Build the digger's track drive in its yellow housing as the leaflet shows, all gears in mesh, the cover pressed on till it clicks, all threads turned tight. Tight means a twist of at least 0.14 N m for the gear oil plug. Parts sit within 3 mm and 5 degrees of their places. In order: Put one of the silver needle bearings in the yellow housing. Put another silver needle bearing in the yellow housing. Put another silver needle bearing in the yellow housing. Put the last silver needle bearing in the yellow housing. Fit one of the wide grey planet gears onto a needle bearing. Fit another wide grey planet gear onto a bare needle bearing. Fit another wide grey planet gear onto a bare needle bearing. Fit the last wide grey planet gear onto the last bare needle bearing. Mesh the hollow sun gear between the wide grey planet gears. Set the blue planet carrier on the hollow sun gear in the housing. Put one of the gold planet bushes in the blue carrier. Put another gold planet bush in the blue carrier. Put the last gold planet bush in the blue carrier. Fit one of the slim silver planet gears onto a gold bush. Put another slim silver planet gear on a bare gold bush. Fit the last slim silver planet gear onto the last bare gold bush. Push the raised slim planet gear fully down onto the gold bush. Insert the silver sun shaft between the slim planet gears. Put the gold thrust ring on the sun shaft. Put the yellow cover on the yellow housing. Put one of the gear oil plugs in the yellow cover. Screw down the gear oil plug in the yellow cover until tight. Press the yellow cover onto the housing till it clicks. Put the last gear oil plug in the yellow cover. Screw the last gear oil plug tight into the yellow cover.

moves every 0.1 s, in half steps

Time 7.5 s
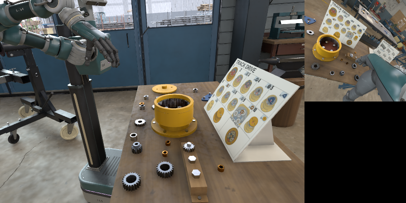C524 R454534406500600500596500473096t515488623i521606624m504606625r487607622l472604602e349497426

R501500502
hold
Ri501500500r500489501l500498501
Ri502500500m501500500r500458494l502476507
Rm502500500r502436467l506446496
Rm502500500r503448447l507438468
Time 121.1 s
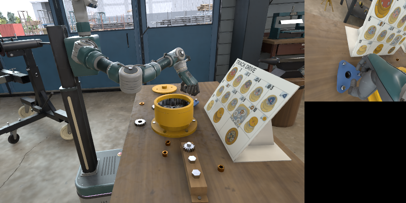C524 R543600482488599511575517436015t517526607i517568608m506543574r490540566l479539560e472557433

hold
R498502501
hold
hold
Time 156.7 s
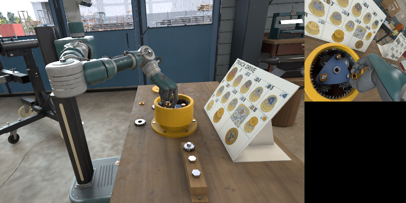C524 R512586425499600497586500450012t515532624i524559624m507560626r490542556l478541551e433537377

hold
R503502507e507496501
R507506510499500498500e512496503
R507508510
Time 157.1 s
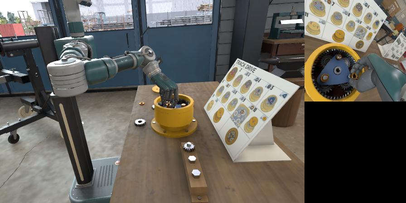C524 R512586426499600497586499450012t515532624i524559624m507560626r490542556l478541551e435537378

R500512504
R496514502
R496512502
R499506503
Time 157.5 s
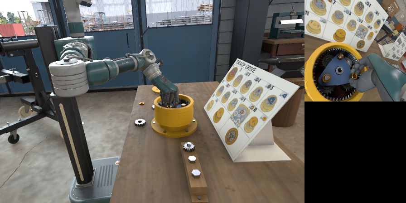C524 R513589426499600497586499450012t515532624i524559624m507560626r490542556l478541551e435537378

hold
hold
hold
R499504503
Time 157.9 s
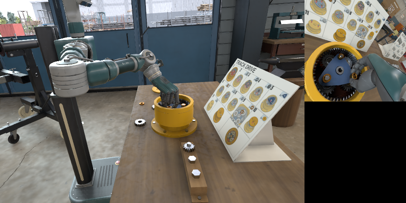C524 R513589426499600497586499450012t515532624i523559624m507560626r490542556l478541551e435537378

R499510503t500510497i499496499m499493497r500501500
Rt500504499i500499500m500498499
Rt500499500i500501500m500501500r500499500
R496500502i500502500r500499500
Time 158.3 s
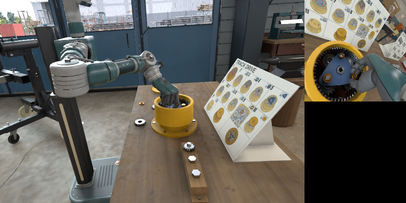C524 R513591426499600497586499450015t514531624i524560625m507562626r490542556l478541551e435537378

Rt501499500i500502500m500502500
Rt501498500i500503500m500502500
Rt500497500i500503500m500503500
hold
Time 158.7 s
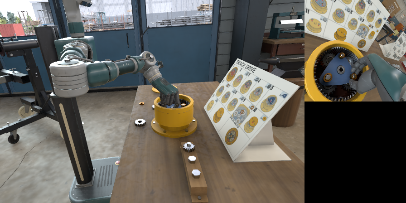C524 R513591426499600497587499450020t515528624i524563625m507565626r490542556l478541551e435537378

Rt500499500i500502500m500503499r500500503l500500502
Ri500502500r500499503l500499503
Ri500502501r500499507l501498506
Rt500499500
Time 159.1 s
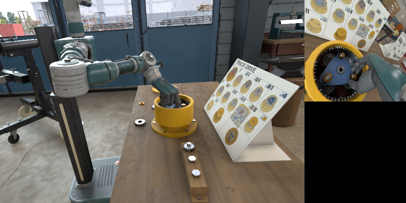C524 R513591426499600497587499450023t515528624i524565625m507567625r490541561l478540555e435537378

R499498503i500501500l500500503
Ri500501500r500500502l500500502
R499492503r500500502l500500502
R496472502
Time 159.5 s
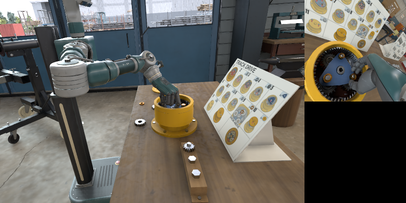C524 R513590426499600497586499450025t515527624i524566625m507567625r490541565l478539558e435537378

R497448503498498501500t500496500i500504500m499503500r500500502
R502428510498486501500t500491500i500509500m499509500l501500501
R510418522498472501500t500486500i500514500m500514500
R518428540498466501500t500483500i500517500m500517500
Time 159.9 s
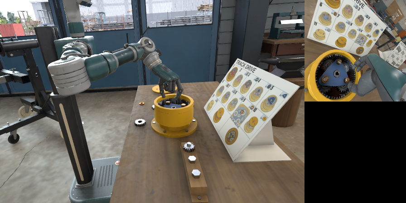C524 R514575429499600495592499461046t514517624i524577625m506578625r490541566l479539560e436536378

R527448556498464501500t500484500i500515500m500515500
R533472566498462501500
R536488567498462501500
R533500566498462501500
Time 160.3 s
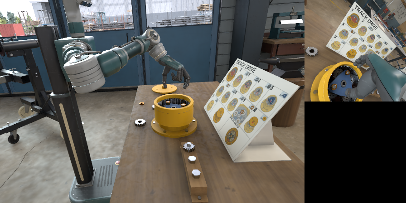C524 R522570442500600493599499487071t514504624i524590625m506590625r490541566l479539560e445536382

R533508564498462501500
R532516563497462499500
R531520561497462499500e532504519
R530524559497462499500
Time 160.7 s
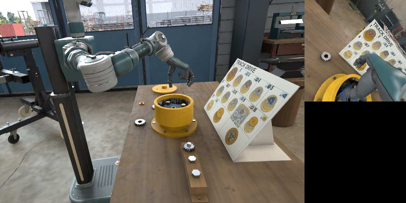C524 R529574454502600491599500515072t514503624i524590625m506590625r490541566l479539560e454537387

R529526557499462498500
R527534556499462498500
R528536553499464498500
R528540553497464499500
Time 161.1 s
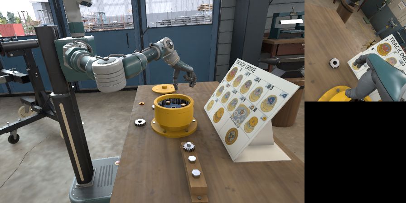C524 R535581466504599491591500541072t514503624i524590625m506590625r490541566l479539560e461540392

R525544552497462499500
R524550550499462498500
R523556547499462498500
R520562541498462496500
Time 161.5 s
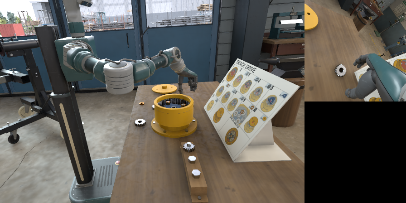C524 R541592476508599491577500564072t514503624i524590625m506590625r490541566l479539560e467545398

R516568537498464496500e516524521
R510568524499470498500e512522519
R506558515499476498500e508520514
R501534506499486498500
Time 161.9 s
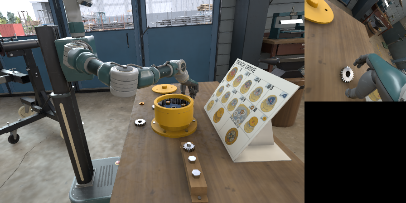C524 R543606480511599491562500578072t514503624i524590625m506590625r490541566l479539560e470549402

R497510503
hold
hold
R499514512500496500500t501502500i500498500m500498500
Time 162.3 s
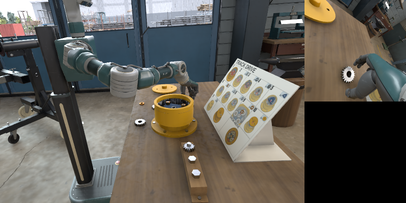C524 R543606480511599492561500579072t514503624i524590625m506590625r490541566l479539560e470550402

R500530520500492500500
R499538518
R501532506500498500500
R498518501
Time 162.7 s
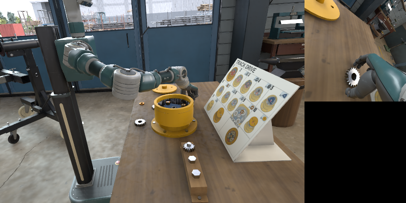C524 R543613483511599492558500581068t515505624i524588625m506588625r490541566l479539560e471553404

R496506500
hold
Rt500505500i500497500m500497500
Rt500510500i500491500m500492500
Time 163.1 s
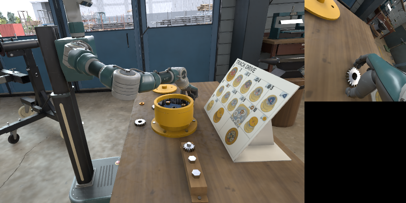C524 R543613483511599492558499581065t515507624i523588625m506587625r490541566l479539560e471554404

Rt500514500i500488500m500488500
Rt500512500i500488500m500488500
R498502501t500499500i500490500m500499500
Rt501518497i500494499m500491497r500500498l500500499
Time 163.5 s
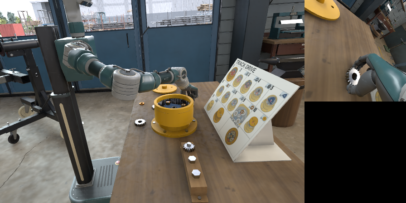C524 R543613483512599493558499581051t516513624i523578626m506580626r490541566l479539560e471554404

Rt503539489i499486497m500482494r500500497l500500497
Rt505553479i498478495m500474491
R496498502i498477495r500500497
R496476502t505551477i497473493m500471489r500500497l501500498
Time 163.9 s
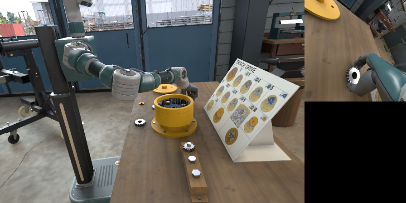C524 R543613483511599492558500581045t516519624i524578625m506579625r491541563l479539557e471554404

R496448502498498501500m499470489l501500498
R497416499500492500500t504549479m499471490r499500497l500500498
R492400492500484500500t504544482i497477495m499475492l500500498
R488396473502476499500t503539486i498480496m500478494r500500497l500500498e487456475
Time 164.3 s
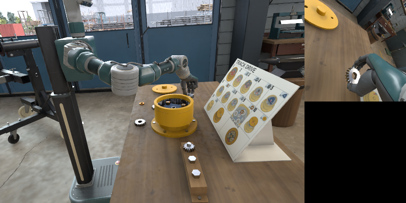C524 R543597481512599493552500585045t516518624i524578625m506578625r490540560l479540554e471548403

R480402454502470499500t502533490i498484497m500482495r500501497l500501498
R474416435500468500500t501529492i498487498m500484496l500501498
R470432421500464500500t500525494i499488499m500486497
R470448411500464500500t500524495i499489499r500501499l500501499
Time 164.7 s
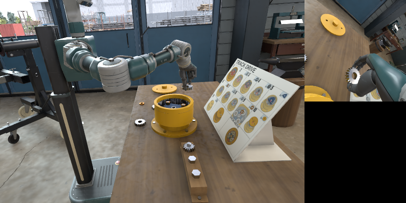C524 R538581467514599496531500595046t516517624i524578626m505579626r490541557l478541552e464542395

R466460403501464502500t500527494i499487498m501484496l500501499
R465474400501464502500t502533490i498484497m500480494r500501499
R465488400500464500500t503539487i498482496m500478493r499501499
R466508402500466500500t504543484i497480495m500476492
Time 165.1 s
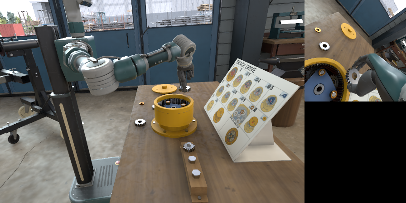C524 R531577446515599499506500600045t515517624i524577625m506578626r490542556l478542551e455540387

R468524411501470502500t505547481i497477494m500474490
R478538440501480502500r500501500e479500487
R489544470500488500500t504544483i497479495m499476492
R496530491t503540486i497481496m499479493
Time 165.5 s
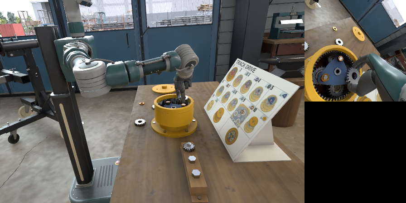C524 R528585435514599502492499600045t515518624i524577625m506578625r490543556l478542551e449541384

R497510499498498501500t503534490i498484497m500481495
Rt502529492i498487498m500484496
Rt502526493i499488498m501485496
R498498501500502500500t501523495i498490499m500487497
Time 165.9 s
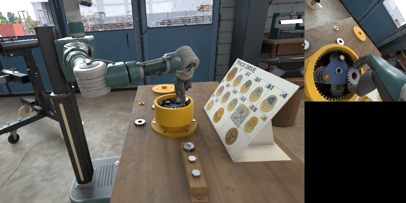C524 R528585435514599501492500600046t515517624i524578626m506579626r490543556l478542551e450541384

R502502499501508502500i498490498
R504508498501512502500t502532491i498485497m500482494
R502512499499510503500t503538488i498482496m500479493
R498514501t504545483i498478495m500475491
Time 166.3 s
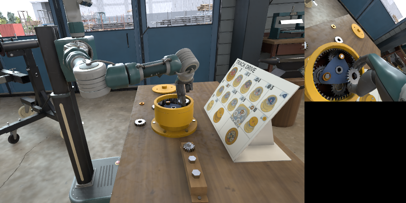C524 R529587434512599501498500600046t515517624i524577625m506578625r490543556l478542551e449541384

R499514503t505550479i497476494m500473490
R499512503
R498508501t505548480
Rt504544483i497479495m500477492
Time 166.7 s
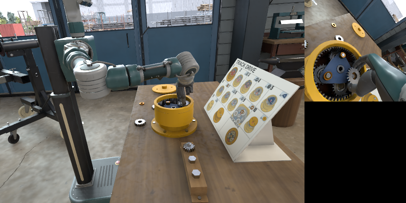C524 R529590434512599500499500600045t516518624i524577625m506578625r490543556l478542551e449542384

Rt503538487i498482496m500480494
Rt502532491i498486497m500483495
Rt502526493i498489498m500486496
R497502503t502524495i498490499m500487497
R497508503t501517497i498492499m500490498
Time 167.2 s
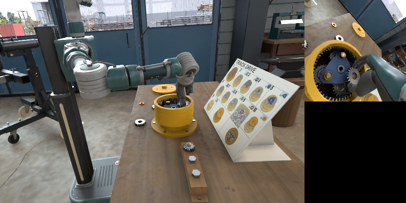C524 R529591434512599500499500600046t516517624i524578625m506579625r490543556l478542551e449542384

Rt500506500i500497500m500496500
R498500501t500501500i501500500m501500500
Rt500500499i500501500m500501500
Rt500500499i500502500m500502500
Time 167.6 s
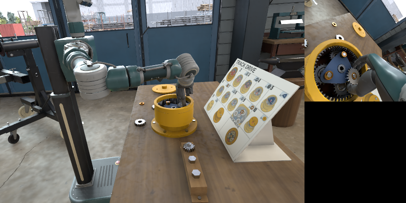C524 R529592434512599500498500600050t515514624i525579626m506580626r490543556l478542551e449543384

Rt500499500i499502500m500502500
Rt500495500i499506500m500506500r500499501l500499501
Rt500494500i499506500m500507499r500500503l500500503
Rt500497500i500504500m500507499r500498506l500499503
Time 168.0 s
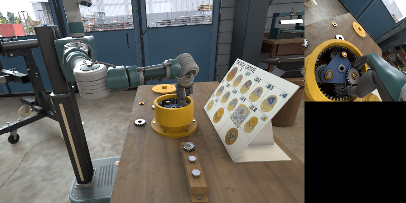C524 R529591434512599500498500600060t515509624i524585626m506583625r490543558l478541553e449543384

Rt499500500i500499500m500507499r500499503l501498506
Rt500502500i500497500m500507499r500497504
Ri500497500r500498504l500500503
Rl500500502
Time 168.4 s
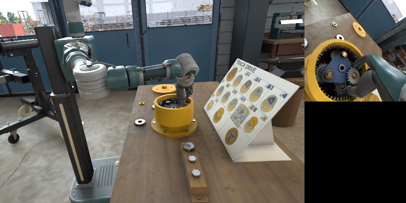C524 R528591433512599500498500600058t515511624i524583626m507585624r490539564l478540558e449543384

Rt500501500m499507500
R498492505r500501501
R498470505m499507501r500501501l501500501
R492446508500504500500t500496500i500504499m499511500r500501501
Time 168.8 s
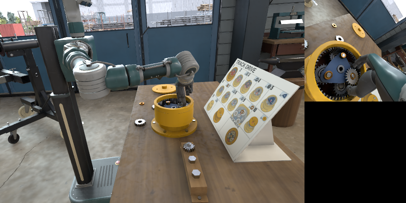C524 R528588434512599501498500600059t515511624i524583626m507589625r490540565l479539559e449542384

R462442508501516502500t500492500i500507500m498515500
R428456505500530509500i500507500m500505500
R409470503500536511500m500497500
R410480504502538510500m501492500
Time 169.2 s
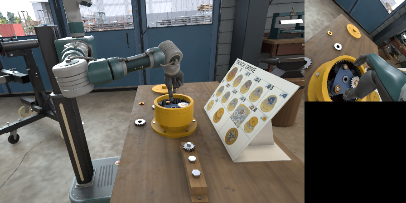C524 R514579435507600499519500598074t515504624i524590625m506595625r490540566l479539560e438538379

R415490506503538512500m500493500
R418498507503540512500
R420504507503540512500
R419506505505538511500
